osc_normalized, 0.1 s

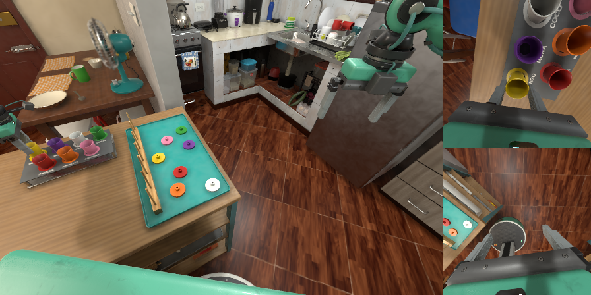R 522 -247 325, 0 0 -100, 0 -100 0, 110. L 503 813 87, -1 0 -100, -74 -68 1, 47. Base. Camera 134 12 576, 68 9 -72, 13 -99 0

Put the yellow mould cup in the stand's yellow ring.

[0.000, 0.000, 0.000, 0.000, 0.000, 0.000, -1.00, -0.001, 0.000, -0.019, 0.000, -0.005, 0.000, -0.12, 0.000, 0.000, 0.000]
